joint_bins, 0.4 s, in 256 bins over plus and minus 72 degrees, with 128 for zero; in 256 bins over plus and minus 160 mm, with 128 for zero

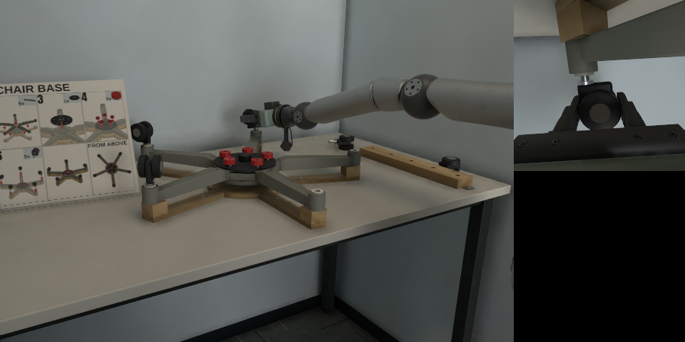R joints 26 86 31 29 -30 -11 -4, 948 -270 122, 97 -19 -17, 19 98 0, 51. Torso joints 460. Camera 75 974 427, 54 -79 -30, -82 -57 1

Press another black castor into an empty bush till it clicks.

127 136 137 117 110 131 137 96 128
